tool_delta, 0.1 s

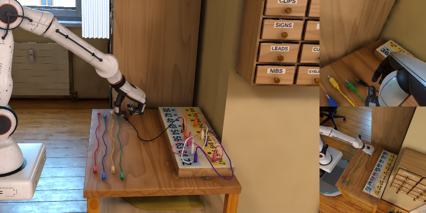R -108 631 1547, -14 98 17, 89 5 45, 3, tips 24 49 154, 25 85 156, 9 62 106, -14 57 94, -30 55 84. Base. Camera 1438, 2 35 94, 100 -5 0

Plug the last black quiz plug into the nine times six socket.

R505502502500500501500t500500500i500500500m500500500r500500500l500500500
